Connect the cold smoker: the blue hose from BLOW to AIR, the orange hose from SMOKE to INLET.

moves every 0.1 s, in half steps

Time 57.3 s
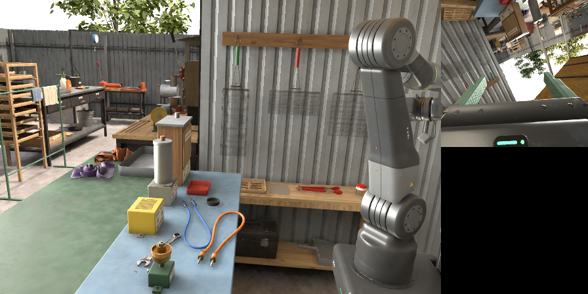C515 R619537515429515569430470435110e583490437

R498500501
R479508512507496490500
R452520529520490476500
R430528539528484465500
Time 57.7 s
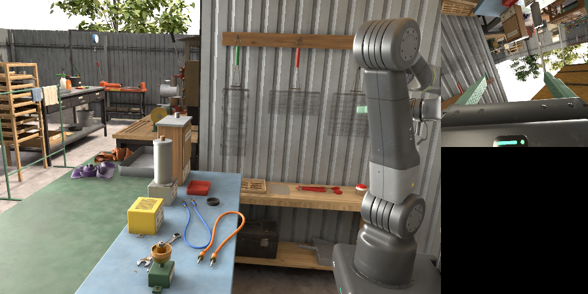C515 R613539519428517567431485429110e583491433

R426530541531482463500
R425530539533484462500
R424530535535484462500
R422530532535484462500
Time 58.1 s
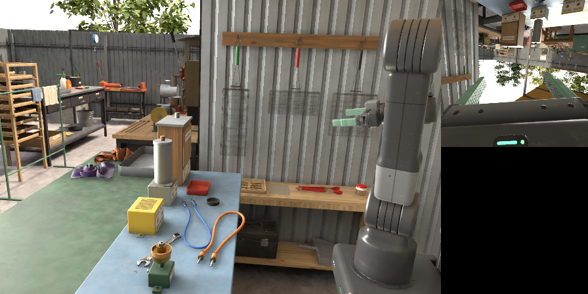C515 R597546528425521562441522422110e592492422

R424532531536484463500
R442524522528488474500
R474510510512494488500
R495502503
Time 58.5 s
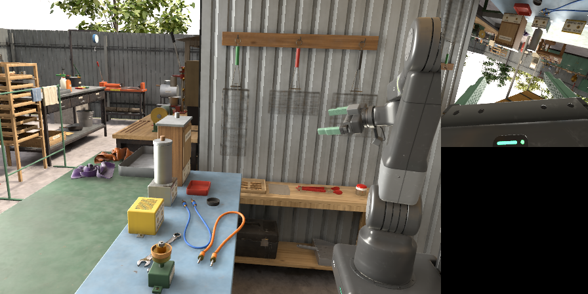C515 R587550531424523560452542423110e601491419

hold
hold
B502497501
B509490502
B518480505
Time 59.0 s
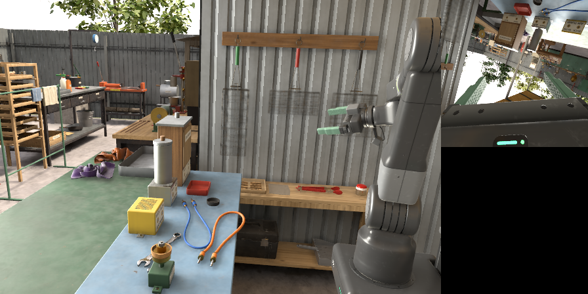C515 R586550532424523560452542423110e600491421

B526471507
B533463509
R497500503 B538458510
B541454512
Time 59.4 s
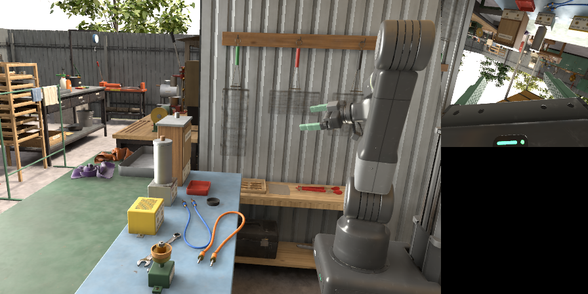C515 R575550546422523558454542422110e590491437

B542453512
B542453512
B540456511
B535461510
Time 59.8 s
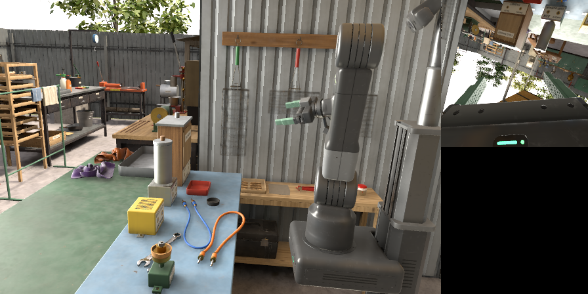C515 R555550570420524555457542420110e577491458

B529468508
B522476506
B513485504
B505494502
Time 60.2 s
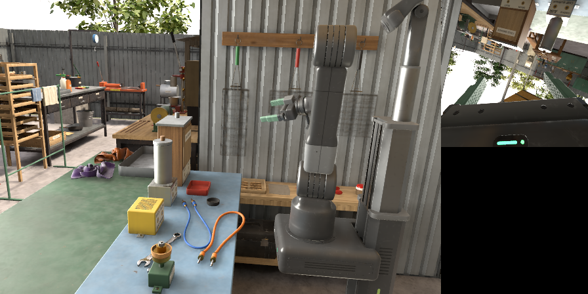C515 R545550582419524554459542419110e569491470

hold
hold
hold
hold
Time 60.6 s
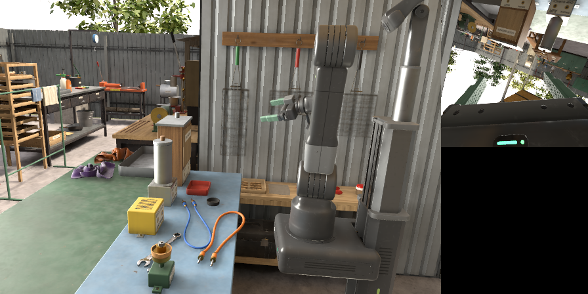C515 R545550581419523554459542419110e569491470

R487536500503492486500
R477572500506484470500
R469594503508478459500
R466602500514474452500
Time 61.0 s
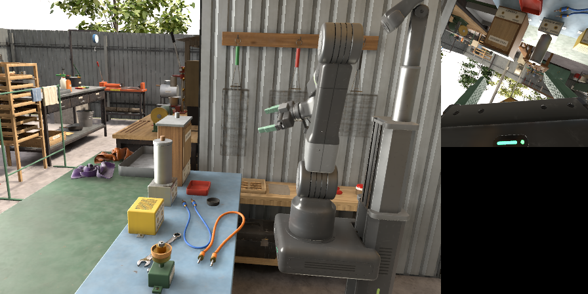C515 R541562581419536547476551418110e574489477

R461606497520468450500
R459602498525464451500
R458592501528462454500
R456584501530460455500
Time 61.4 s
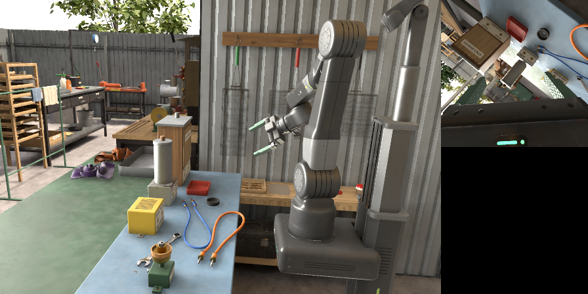C515 R532584581426557535518567428110e580486493

R452578503532460459500
R446572505535460462497
R443566506538460463500
R437562508540458464479
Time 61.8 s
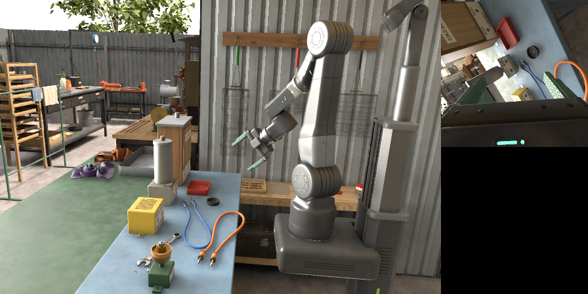C515 R521600583435570531557571458110e576485509

R431560508541460468500
R423558511544462469460
R417558511545464466500
R416554509543468467474
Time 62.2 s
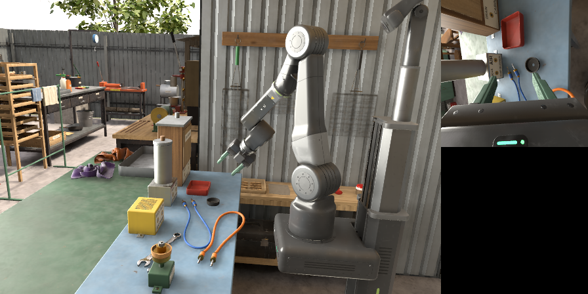C515 R505613585444574536580560500066e562488524

R436538504532478478500
R462522501519490487500
R477514502512496491500
R481514501510496492500
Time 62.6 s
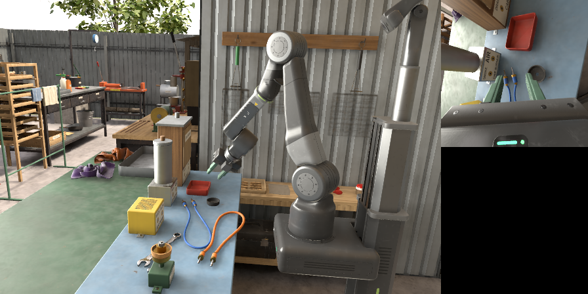C515 R494620586449574544586547519042e550491530

R478514499510496492500e483510519
R477512500511496490500e485510518
R477512502511494490500e474510511
R475518501511494490490
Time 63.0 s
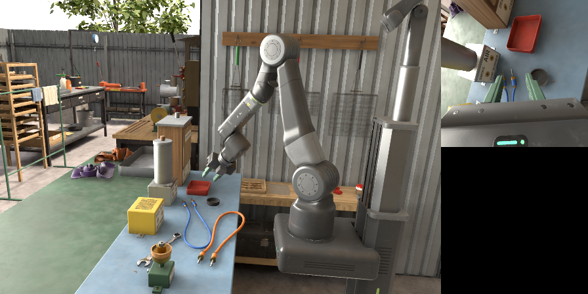C515 R489623587453574548588539526042e545493533

R458536496518496479500
R443558489523500464500
R444570480520504456500
R457570469512508457500
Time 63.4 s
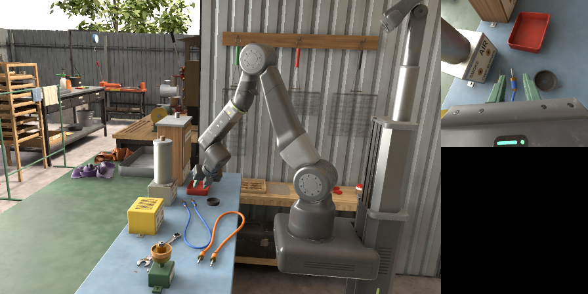C515 R479635585471576559595513530032e527502535

R477548472504506471500
hold
R504500499499500498500
hold
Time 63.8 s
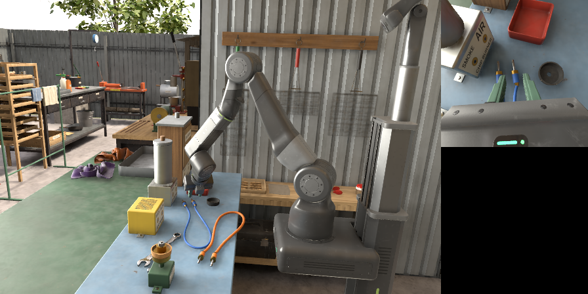C515 R475641581483578561596500527032e518507535

hold
R499498498
hold
R501504502503498501500
